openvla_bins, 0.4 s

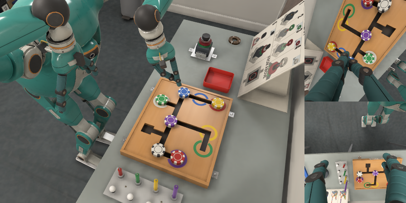R -206 -38 693, 0 62 78, 38 -72 57, 126, tips 0 -75 146, 12 74 147, -12 74 147. L 63 -73 856, 33 70 64, -94 27 19, 0, tips 0 -19 142, 12 -23 158, -12 -23 158. Camera 764, 0 -62 -79

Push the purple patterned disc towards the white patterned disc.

128 128 128 128 128 128 255 128 128 128 128 128 128 128 128 128 123 154 132 132 178 159 0 128 129 128 128 127 128 128 127 128
